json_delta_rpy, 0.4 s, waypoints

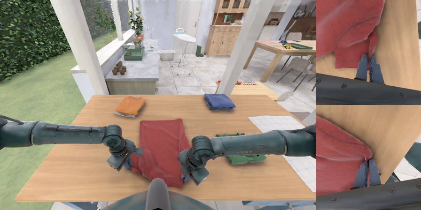R 303 -117 835, -7 12 -99, -84 -54 -1, 6. L 350 132 835, -7 -13 -99, -88 47 0, 7. Base. Head 0 39. Camera 114 0 1384, 78 0 -63, 0 -100 0

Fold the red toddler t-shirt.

{"right": {"position": {"x": 3.8, "y": 1.9, "z": -2.0}, "rotation": {"roll": 0.1, "pitch": -0.2, "yaw": 0.0}, "grip": 0.01}, "left": {"position": {"x": 4.0, "y": -1.9, "z": -0.8}, "rotation": {"roll": 0.0, "pitch": -0.2, "yaw": 0.0}, "grip": 0.02}, "head": {"pan": 0.0, "tilt": 0.1}}
